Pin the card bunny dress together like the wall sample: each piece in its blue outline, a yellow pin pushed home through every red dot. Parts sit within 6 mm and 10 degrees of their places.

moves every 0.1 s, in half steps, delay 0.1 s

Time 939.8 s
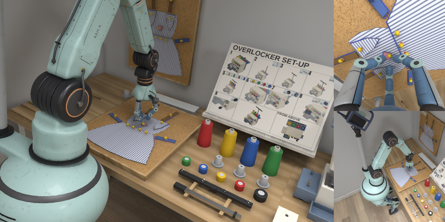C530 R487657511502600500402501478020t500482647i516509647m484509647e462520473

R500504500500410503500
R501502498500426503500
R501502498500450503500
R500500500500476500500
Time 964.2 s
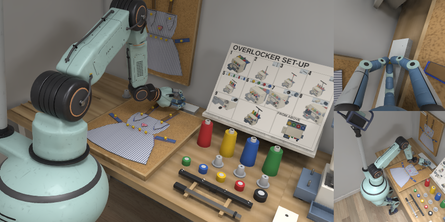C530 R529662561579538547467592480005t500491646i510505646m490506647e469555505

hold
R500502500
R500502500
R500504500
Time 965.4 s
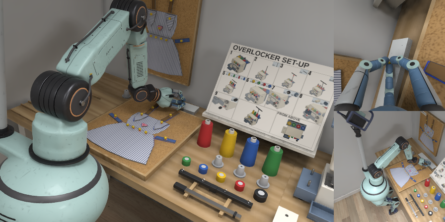C530 R529662561579538547467593481005t500490647i509505646m490506646e469556505

hold
hold
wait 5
R503502500
R504502498
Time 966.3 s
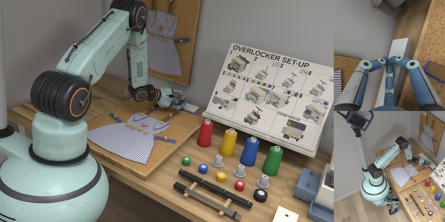C530 R529662561579538547467593481005t500490646i509505646m490506646e469556505

R504504498
R506504499
hold
hold
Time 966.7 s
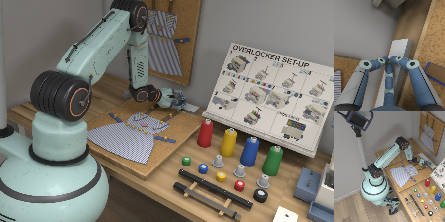C530 R530662561579538547467593481005t500490647i509504646m490505646e470556505

R501502498
hold
hold
R503504500
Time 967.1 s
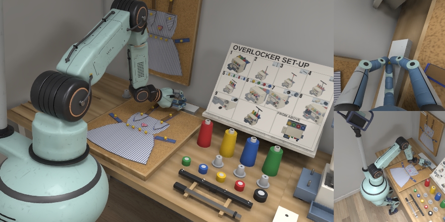C530 R530662561579538547467593481005t500490647i509505646m490505646e470556505

hold
R504504498
R506504499
hold
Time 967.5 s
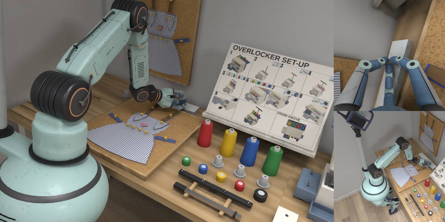C530 R530663560579538547467593481005t500490647i509505646m489504646e470556505

hold
Rm506497496
R500500500t500505498
Rt500502501i500499502m501499501
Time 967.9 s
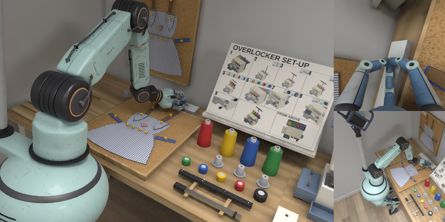C530 R531663560579538547467592481000t500493645i506504644m493504645e470557505

Rm501499502
Rt500503501i499499502
R500496500t500491500i507504500m493504500
R498488499498500503500
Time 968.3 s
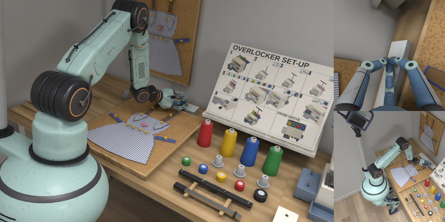C530 R531663560579538547467592481001t500493647i507505647m492504647e470557505

R500482500494500511500
R504484501490500520500m497502500
R508488503485500526500
R509490505484498528500
